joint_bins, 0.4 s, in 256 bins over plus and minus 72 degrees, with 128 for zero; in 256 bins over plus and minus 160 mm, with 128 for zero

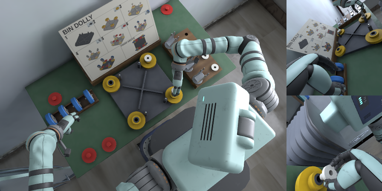R joints 45 53 -51 117 139 -92 -47, 281 -104 99, -18 17 -97, -68 69 25, 29, tips 12 18 104, 20 60 105, 5 60 105. L joints -5 94 6 115 132 -62 -23, 384 363 190, 0 -1 -100, -57 82 0, 36, tips 13 -15 104, 20 -64 105, 6 -63 105. Torso joints 260. Base. Camera 125 196 1089, 22 -15 -96, -57 -82 0

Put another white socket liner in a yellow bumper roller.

126 128 129 128 127 129 126 47 129 127 128 128 129 128 128 129 128 128 128 128 128 128 128 128 114 128 128 128 128 128 128 128 128 128 128 128 128 128
